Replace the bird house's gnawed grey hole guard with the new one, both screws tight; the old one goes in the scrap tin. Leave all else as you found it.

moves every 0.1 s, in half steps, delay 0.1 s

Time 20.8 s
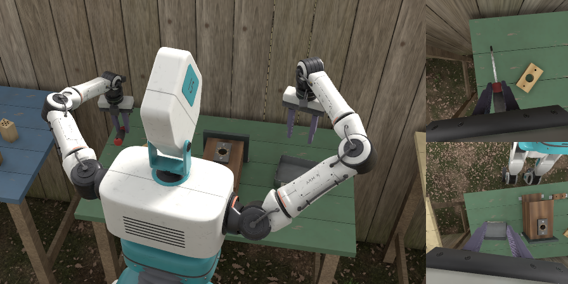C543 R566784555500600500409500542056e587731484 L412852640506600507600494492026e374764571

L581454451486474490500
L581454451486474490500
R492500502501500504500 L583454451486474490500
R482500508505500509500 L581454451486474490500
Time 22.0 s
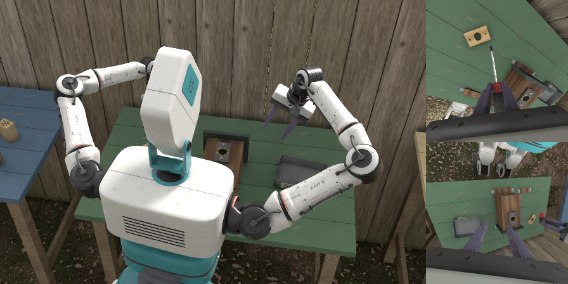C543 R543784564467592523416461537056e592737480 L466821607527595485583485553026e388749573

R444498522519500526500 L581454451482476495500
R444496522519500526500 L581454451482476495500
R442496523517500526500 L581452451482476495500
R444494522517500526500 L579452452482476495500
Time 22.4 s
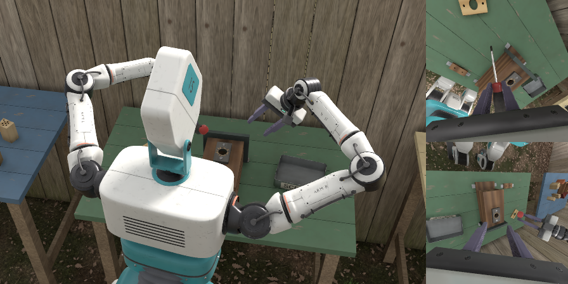C543 R530783569451580535426441531056e595743479 L484811596533591477572491569026e397745573

R447494519518500524500 L578456454482478495500
R451494518517500522500e505514496 L570460457482480497500
R462496514512500517500 L552468467487484498500
R476496510507500510500 L534478481491490499500
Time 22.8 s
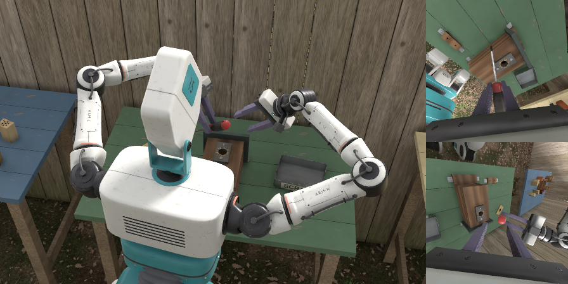C543 R520782573439566544436426523056e597746478 L499803586539588472560499580026e405742573

R489498504504500505500 L516490491
L504498499499498498500
L500500500
Le501492497
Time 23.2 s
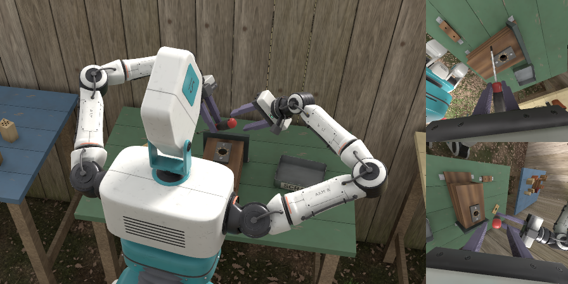C543 R518782573438564545438425522056e597747478 L501801585541587471558500581026e406741573

hold
hold
hold
R493508504
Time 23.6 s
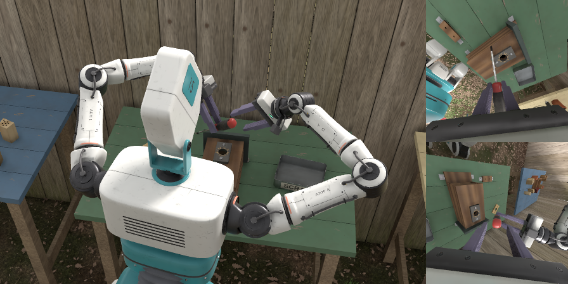C543 R518782573438564545438425522056e597747478 L501801585540587471558500581026e406740573

R485518511
R473530519500498500500
R462540525
R460542527
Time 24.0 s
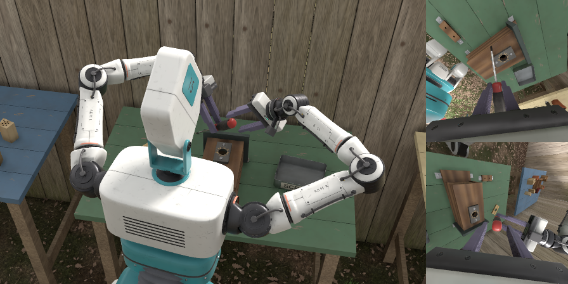C543 R512788577437564544438425521056e595746484 L501801585540587471558500581026e406740573

R464536526
R471528520
R478522515503500501460
R487514511503500501460
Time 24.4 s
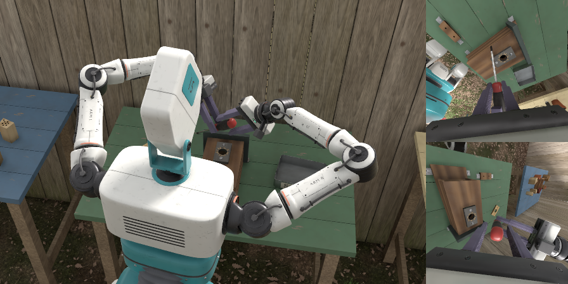C543 R506795582437564544438424521056e593746492 L501801585541587471558500581026e406740573

R492508507500500500460
R497504503
R500502500500500500460
R502500499500500500470
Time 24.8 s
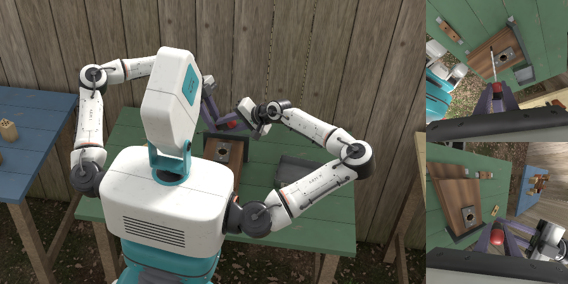C543 R505796583437564544438424521029e592746493 L501801585540587471558500581026e406740573

hold
R500500500
hold
hold
L500500500500500500524
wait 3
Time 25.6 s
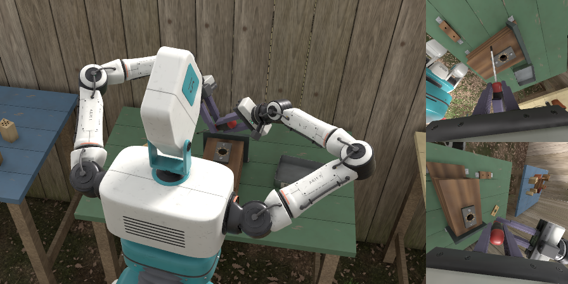C543 R505796583437564544438424521029e592746493 L501801585541587471558500581037e406740573

hold
hold
L496494501
L493484504
R500500500499502498500 L485470511
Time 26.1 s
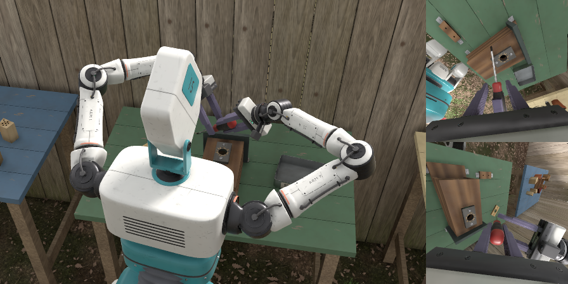C543 R505796583437564544438424521029e592746493 L501800586541587471558500581050e406740572

R500500500496504495500 L474458517503504501500
R499498503489508491500 L463462516505508503500
R499498504483512486500 L454480513509516503500
R499500504479514481500 L447498513515522501500
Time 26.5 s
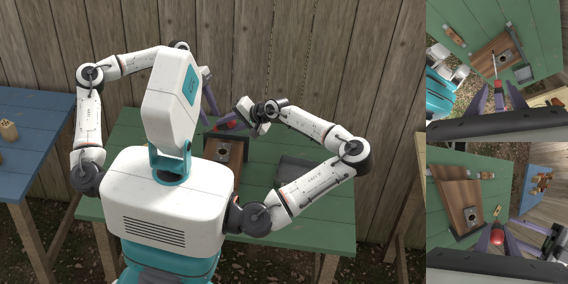C543 R505796583443570543435429528029e588739496 L494793589538588472562498579050e402738571

R499500504477516480500 L445512511518526503500
R501498504477518480500 L444520509518528505500
R501498504477518480500e439446526 L444522509519530507500
R501498502476516478500 L442522508519530507500
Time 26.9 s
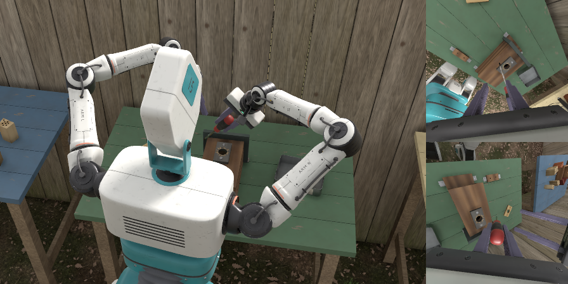C543 R505796584459584535430446548029e576727502 L482796591531592477576490564050e395738570

R501496502476516478500 L442520508518530505500
R501496502477518480500 L444520509516530505500
R501496502477518480500 L444520509515530508500
R503498501477516480500 L444520509515530508500
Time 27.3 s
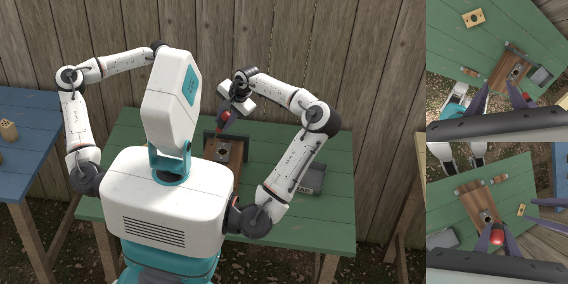C543 R505795585478595522431468565029e561721510 L469800593522596484589486542050e387739568

R500496500477516480500 L442520510513530508500
R500496500479516479500 L442520508514532510500e474500490
R500498500481514481500 L444520507514532510500e473500488
R500504500485510486500 L444518509511530509500e472506490
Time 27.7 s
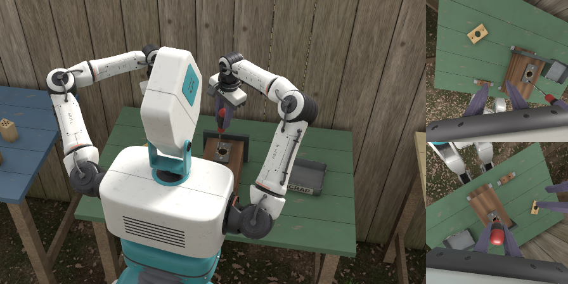C543 R505794585495600507437491577029e547720518 L457805595513599490598489518050e381740566

R500512500491506492500 L444518509511530509500e472508490
R500514500495504497500 L444518509512530511500
R500510500 L446518509510530512500
R500506500500522500500 L456514508507526508500
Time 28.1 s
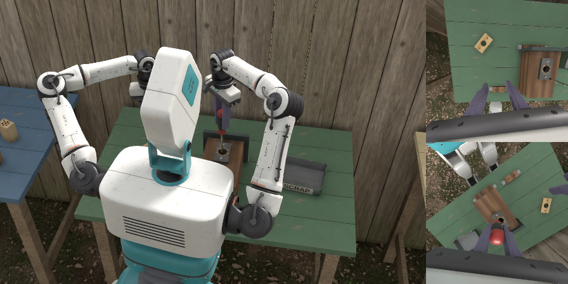C543 R505796585500600500440500580029e544721520 L446808597505600496600495497050e376742564

R500504500500562500500 L470510505504518507500
R500500500500590500500e489492497 L482506502504508505500
R500498500500596500500e496498501
R500500500500598500500e498500501 L500500500500500500500
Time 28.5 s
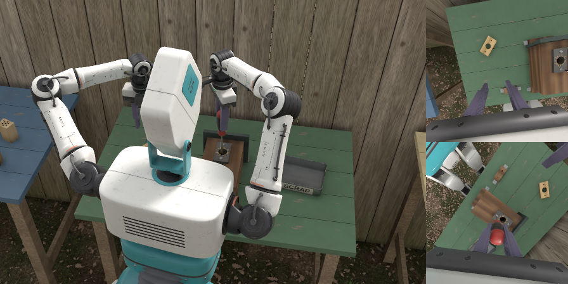C543 R505797585500600500486500599029e542720520 L438811598500600500598501483050e372743563

R500500500500598500500
R500498500500576500500
R500498500500536500500
hold
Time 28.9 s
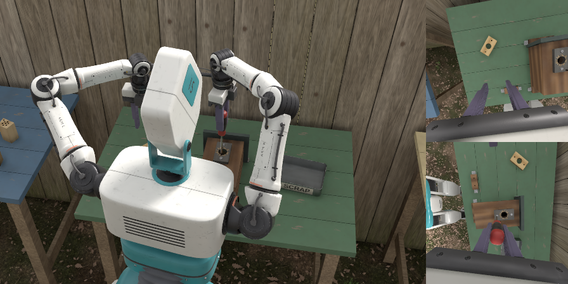C543 R505797585500600500546500589029e540719519 L438811598500600500598500483050e372743563

hold
hold
R501510502
R501520502
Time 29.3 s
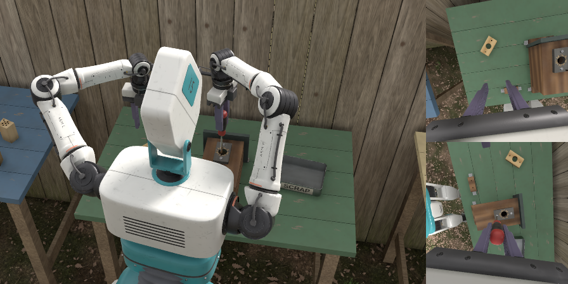C543 R505798585500600500547500589029e540719519 L438811598500600500598500483050e372743563

R501524502
R499520503500492500500
R498512501500454500500
R499510498500414500500
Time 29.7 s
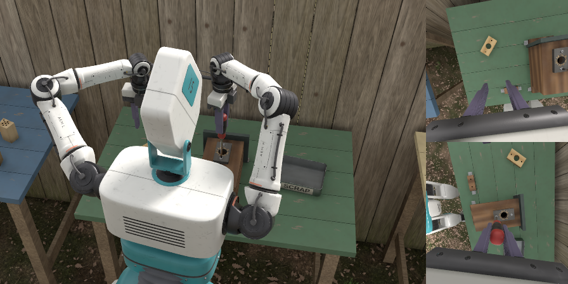C543 R505801585501600500533500594029e541721521 L438811598500600500598500483050e372743563

R502510499498396501500
R502508499498392501500
R502508499498390501500
R502508499498390501500
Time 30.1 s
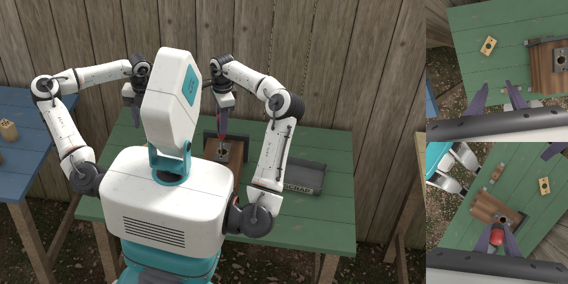C543 R505801585500600500455500589029e547726523 L438811598500600500598500483050e372743563

R502508499498392501500
R502508499500392500500e516520510
R502508499500390500500e513518508
R502508499499390498500
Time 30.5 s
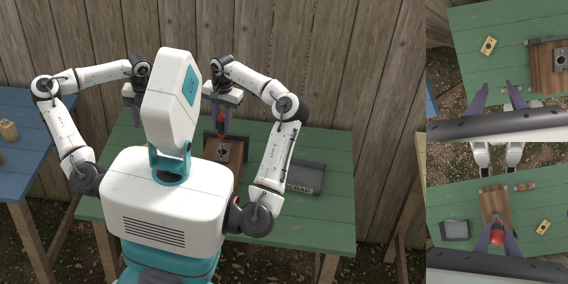C543 R505801585499600500404500527029e550731525 L438811598500600500598500483050e372743563

R502508499499392498500
R503508501500392500500
R504508501500390500500
R503508501499390498500
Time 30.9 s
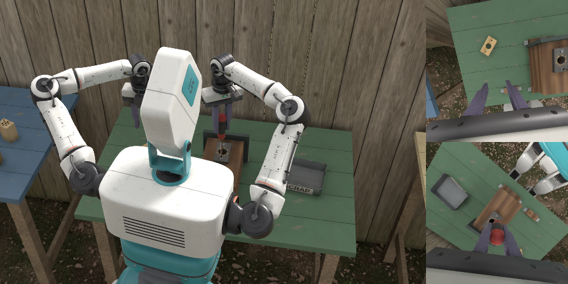C543 R505801585499600500410499457029e552734527 L438811598500600500598500483050e372743563

R503508501499392498500e505518509
R503508501499392498500e506516506
R503508501500392500500e506518506
R503508503500390500500
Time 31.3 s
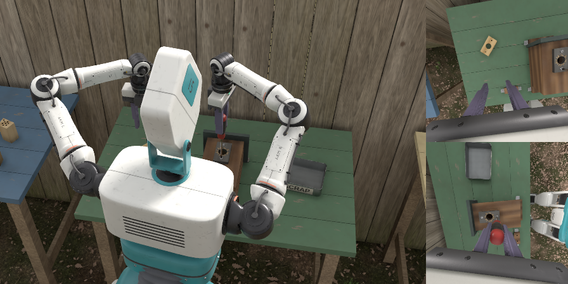C543 R505801585500600499480499402029e554739529 L438811598500600500598500483050e372743563

R503508503500390500500
R503508501500392500500
R503508501502392499500
R503508501502392499500
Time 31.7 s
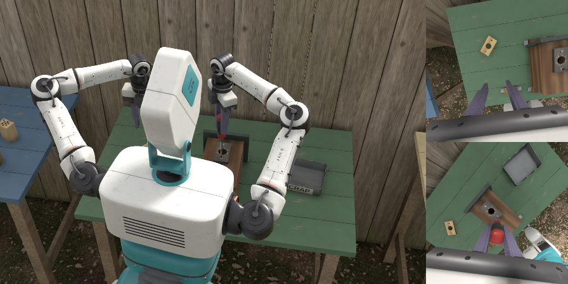C543 R505801585500600499559499419029e555744531 L438811598500600500598500483050e372743563

R501510504500392500500e504514505
R501510504500390500500e502514506
R501510502500390500500e504516505
R501510502500398500500e503514503
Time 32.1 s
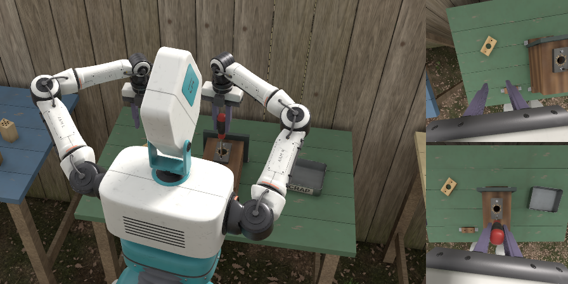C543 R505801585500600499599500488029e556746532 L438811598500600500598500483050e372743563

R501510502500436500500
hold
hold
hold
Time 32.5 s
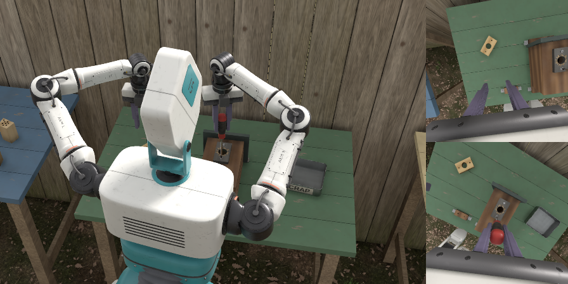C543 R505801585500600499599500516029e555747532 L438811598500600500598500483050e372743563

R501496502
R501486502502506499500
R500484500502544499500
R499492498500584500500
R500498500500600500500
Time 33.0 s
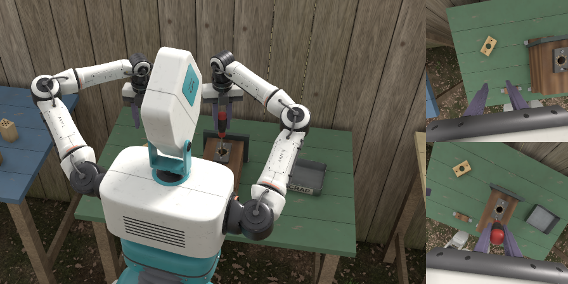C543 R505799585501600499600499493029e555745531 L438811598500600500598500483050e372743563

R501500502500604500500
R500500500500604500500
R500500500502604499500e498480492
R500500500502604499500
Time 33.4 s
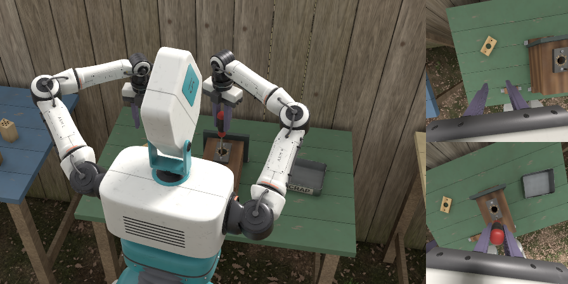C543 R505799585500600499572499431029e555743531 L438811598500600500598500483050e372743563

R500498500500604500500
R500500500500604500500
R500500500502604499500
R499500498502604499500e495478491
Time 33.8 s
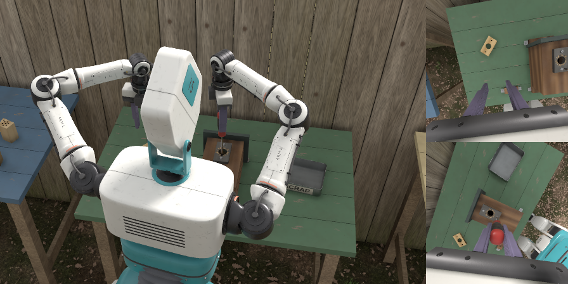C543 R505799585500600499491499400029e554739529 L438811598500600500598500483050e372743563

R500498500501604502500
R500498500500604500500
R500500500500606500500
R500500500502604499500
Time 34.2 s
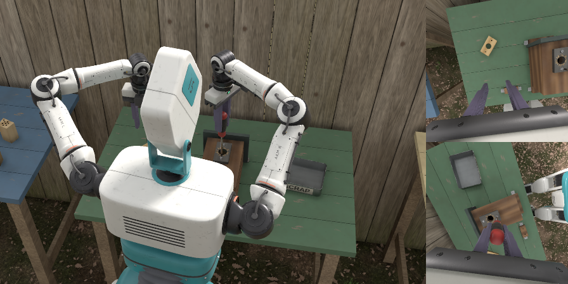C543 R505799585500600499422499437029e552735527 L438811598500600500598500483050e372743563

R500500500502604499500e488476489
R498500501500604500500
R498498501500604500500
R500498500500604500500
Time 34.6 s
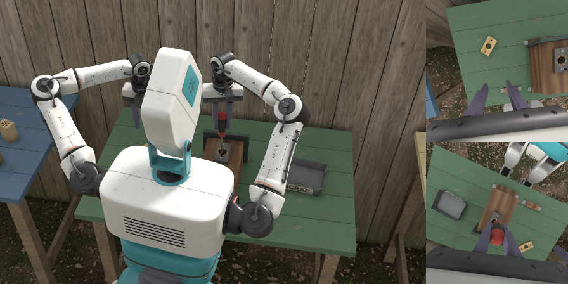C543 R505799585500600499400500502029e550731526 L438811598500600500598500483050e372743563

R502500499500604500500
R500500500499604498500e480476490
R500500500501604497500
R500498500502604499500
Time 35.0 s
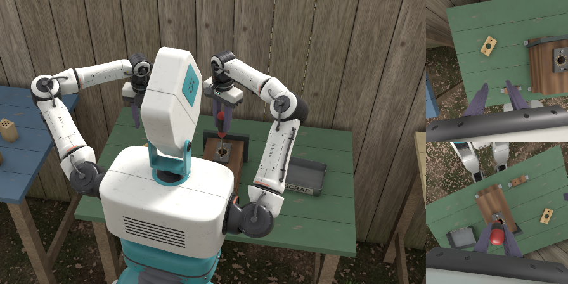C543 R505799585500600499439501580029e546725523 L438811598500600500598500483050e372743563

R499500498500598500500
R500510500500560500500
R500520500500512500500
R500514500500458500500
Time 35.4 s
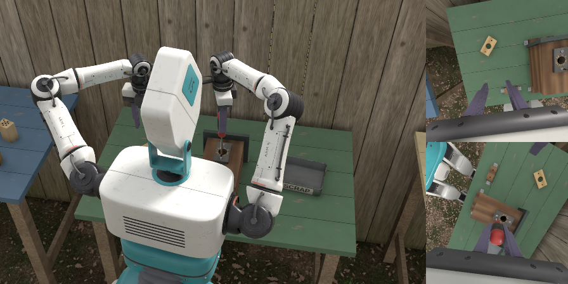C543 R505801585500600500491500600029e544724522 L438811598500600500598500483050e372743563

R500506500500416500500
R500506500498398501500e518520509
R502506499498394501500
R502506499498394501500
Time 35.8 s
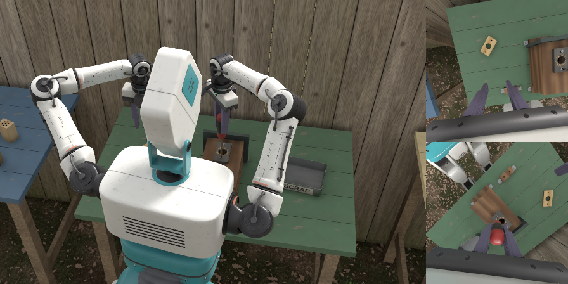C543 R505801585500600500443500582029e547726524 L438811598500600500598500483050e372743563

R502506499498394501500
R502506499498394501500
R502506499500392500500
R502506499500392500500e511520509
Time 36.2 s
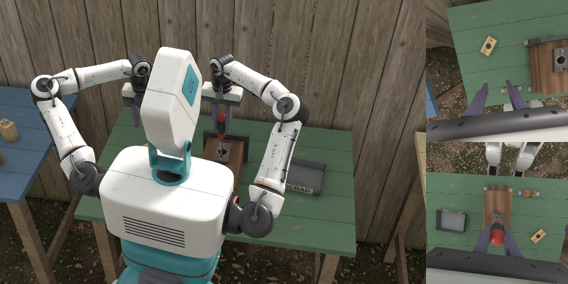C543 R505801585500600500400500507029e551733526 L438811598500600500598500483050e372743563

R503506501498394501500
R503506501499394498500
R503506501500394500500
R504506501500394500500
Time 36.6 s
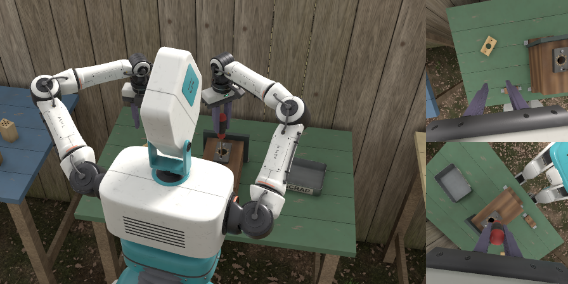C543 R504801585500600499426500433029e553737528 L438811598500600500598500483050e372743563

R503506501500394500500e506516506
R503506501499392498500
R503506501499392498500
R503506501500394500500
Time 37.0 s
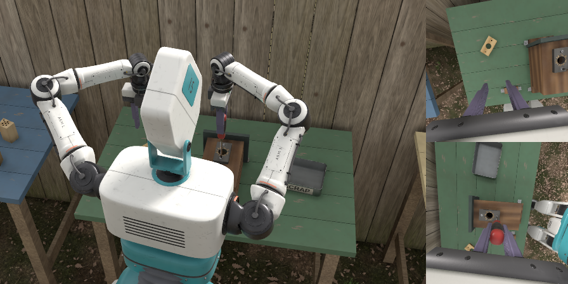C543 R504801585500600499497499400029e554741530 L438811598500600500598500483050e372743563

R505506503500394500500
R503506503500394500500
R503506503500394500500e505512503
R503506501502394499500
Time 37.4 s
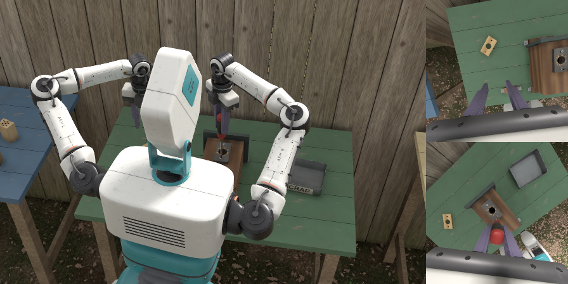C543 R505801585500600498569499428029e555744531 L438811598500600500598500483050e372743563

R503508501502394499500
R501508504500394500500
R501508504500400500500
R501508502500438500500
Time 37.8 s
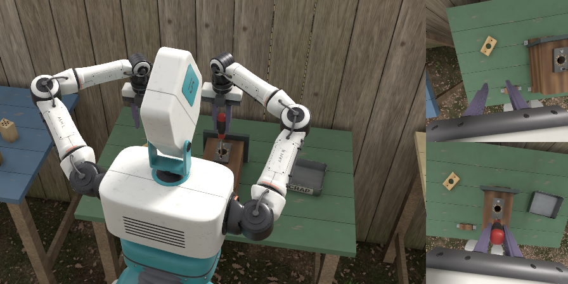C543 R505801585500600499600500498029e555747532 L438811598500600500598500483050e372743563

R501508502502478499500
hold
hold
R503494503
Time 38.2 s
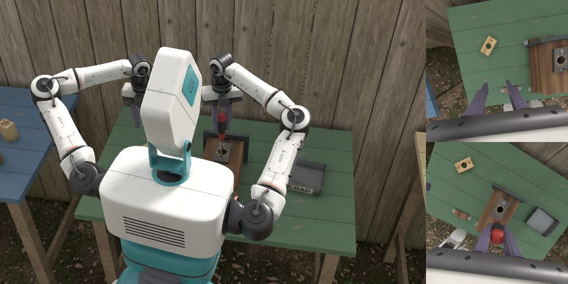C543 R505801585501600499599499516029e555747532 L438811598500600500598500483050e372743563

R501484502500506500500
R501484502502542499500
R500494500502584499500e498482494
R502498499500602500500
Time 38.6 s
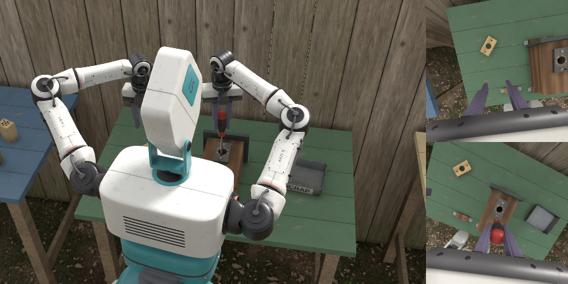C543 R505799585501600500600499493029e555745531 L438811598500600500598500483050e372743563

R500498500501604502500
R498500501501604502500
R502500499500604500500e498482492
R500498500500604500500
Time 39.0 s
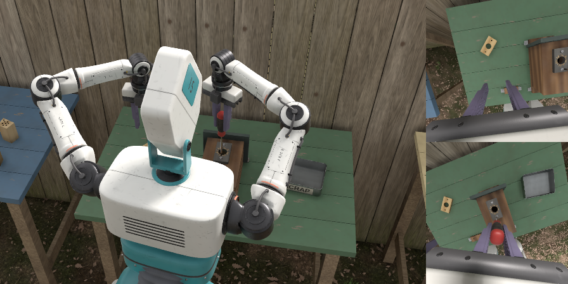C543 R505799585500600499572499431029e555743531 L438811598500600500598500483050e372743563

R500498500502604499500
R500500500502604499500
R500500500500604500500
R500500500500604500500e491480492
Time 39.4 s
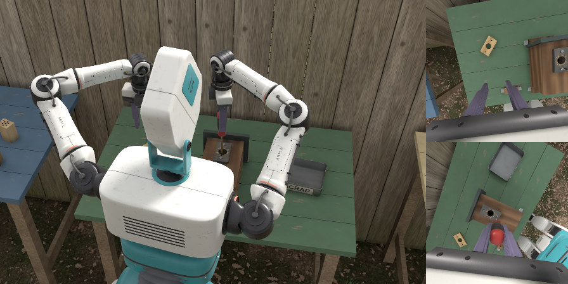C543 R505799585500600500501500400029e554739529 L438811598500600500598500483050e372743563

R500500500500604500500
R500498500502604499500
R500500500502604499500
R499500498500604500500
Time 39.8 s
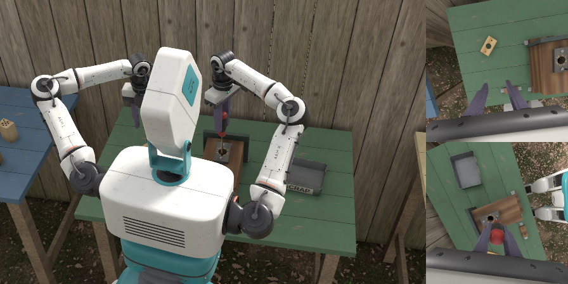C543 R505799585500600499429500430029e552735527 L438811598500600500598500483050e372743563

R500500500500604500500e489478491
R500498500502604499500
R500498500502604499500
R500500500500604500500
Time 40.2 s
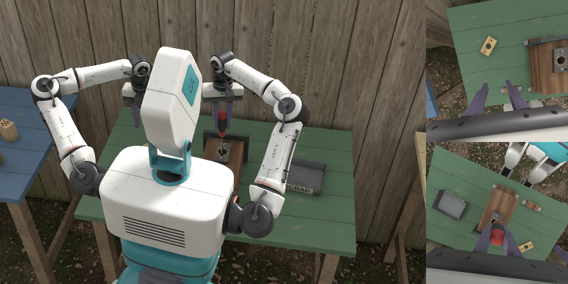C543 R505799585500600500401500512029e550730525 L438811598500600500598500483050e372743563

R500500500500606500500e481478491
R500500500500606500500
R498498501500604500500
R500498500500604500500
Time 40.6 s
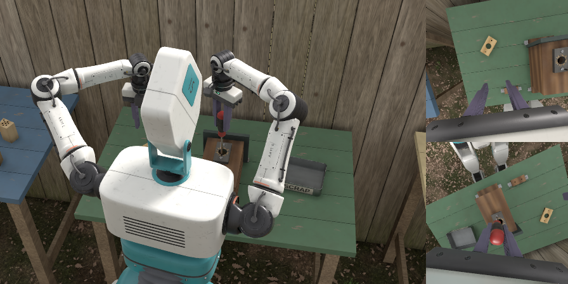C543 R505799585500600499440500580029e546725523 L438811598500600500598500483050e372743563

R500502500502596499500
R500512500499560498500
R500520500500514500500
R500514500500458500500e508508504
